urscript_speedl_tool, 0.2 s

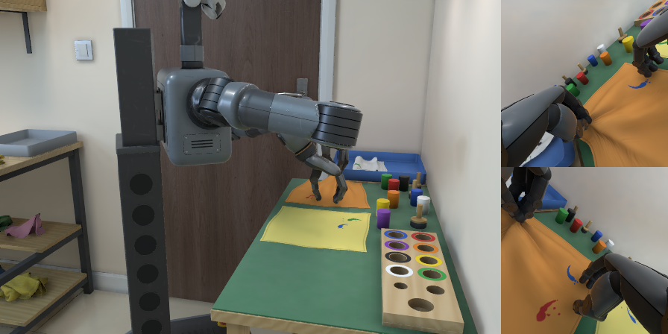R 222 436 1280, 3 100 -1, 99 -3 -16, 32, tips 17 22 123, 26 71 125, 6 71 125, -15 72 121. L 271 405 1458, 3 100 -1, -94 3 33, 0, tips 16 -50 119, 24 -54 124, 6 -57 125, -13 -50 121. Base. Camera 1220, 0 26 97, 100 1 0

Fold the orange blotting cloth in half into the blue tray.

speedl(in_tool([-0.004, 0.003, 0.024, 0.00, 0.00, 0.00]), a=5) # right
rq_move(168) # right
set_thumb([0.000, 0.000, 0.000]) # right
set_index([0.000, 0.000, 0.000]) # right
set_middle([0.000, 0.000, 0.000]) # right
set_ring([0.000, 0.000, 0.000]) # right
speedl(in_tool([0.000, 0.000, 0.000, 0.00, 0.00, 0.00]), a=5) # left
rq_move(255) # left
set_thumb([0.000, 0.000, 0.000]) # left
set_index([0.000, 0.000, 0.000]) # left
set_middle([0.000, 0.000, 0.000]) # left
set_ring([0.000, 0.000, 0.000]) # left
set_base([0.000, 0.000, 0.00])
